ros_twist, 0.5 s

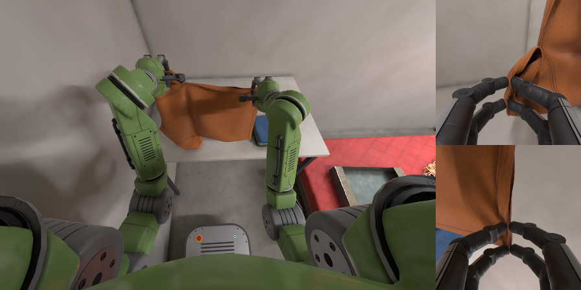R 574 -176 388, 89 0 -46, 46 0 89, 1, tips 18 -8 144, 18 8 145, -18 9 145, -18 -7 144. L 575 151 471, 91 0 -41, -41 0 -91, 0, tips 19 8 144, 18 -6 144, -18 -9 146, -18 7 144. Base. Head -3 58. Camera 102 -4 775, 53 -3 -85, -5 -100 0

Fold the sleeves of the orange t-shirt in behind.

right_twist: {linear: {x: 0.074, y: 0.001, z: -0.064}, angular: {x: 0.00, y: 0.07, z: 0.00}}
right_gripper: {position: 0.000}
right_thumb: {thumb_x: 0.000, thumb_y: 0.000, thumb_z: 0.000}
right_index: {index_x: 0.000, index_y: 0.000, index_z: 0.000}
right_middle: {middle_x: 0.000, middle_y: 0.000, middle_z: 0.000}
right_ring: {ring_x: 0.000, ring_y: 0.000, ring_z: 0.000}
left_twist: {linear: {x: 0.073, y: 0.002, z: -0.064}, angular: {x: 0.00, y: 0.09, z: 0.00}}
left_gripper: {position: 0.000}
left_thumb: {thumb_x: 0.000, thumb_y: 0.000, thumb_z: 0.000}
left_index: {index_x: 0.000, index_y: 0.000, index_z: 0.000}
left_middle: {middle_x: 0.000, middle_y: 0.000, middle_z: 0.000}
left_ring: {ring_x: 0.000, ring_y: 0.000, ring_z: 0.000}
cmd_vel: {linear: {x: 0.000, y: 0.000}, angular: {z: 0.000}}
head: {pan: 0.00, tilt: 0.00}
